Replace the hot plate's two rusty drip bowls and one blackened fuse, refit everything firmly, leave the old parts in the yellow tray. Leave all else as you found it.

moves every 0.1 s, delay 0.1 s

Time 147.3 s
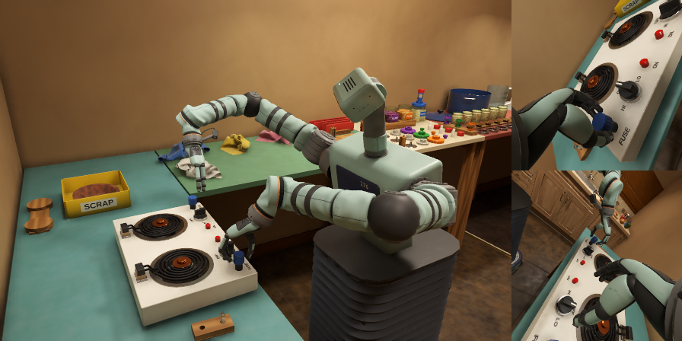C522 R457622521500600499521499402071t512498605i520581606m506580605e497577599 L490643454501600499600499502034t513484604i520438605m505438605e563585403

L501498499501553500500
L501498499501553500500
L500499500501553500500
L500499500501554500500
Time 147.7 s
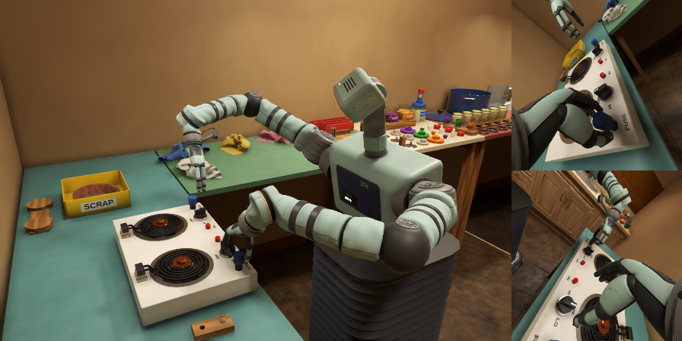C522 R457622521500600500521499402071t512498605i520581606m506580605e497577599 L490643454500600499562499422034t513484604i520438605m505438605e566600398

L501499501501548500500t500496500i500504500m500504500
L502499501501537500500
L502499501500523500500t500496500i500504500m500504500
L502498501500509500500t500496500i500504500m500504500
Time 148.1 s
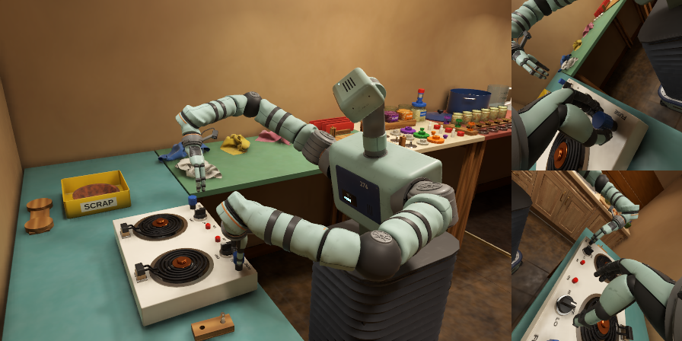C522 R457622521500600500521499402071t512498605i520581606m506580605e497577599 L490643454500600500513500401027t513481604i520441605m505441605e558606403

L502498500500502500500i500504500m500504500
Lt500496500i499501500m500501500
Lt501484495i499507498m500506497
Lt503473490i498513496m500512495
Lt503470487i498515495m500514494
